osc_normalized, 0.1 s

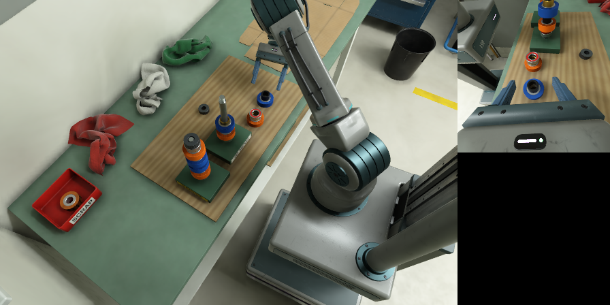R 382 -262 906, -5 77 -63, 100 7 0, 77. Base. Camera 142 404 1693, 26 -42 -87, -89 -44 -6

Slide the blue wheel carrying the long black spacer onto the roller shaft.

[-0.001, -0.007, -0.003, 0.000, 0.000, 0.000, -0.40, 0.000, 0.000, 0.000]
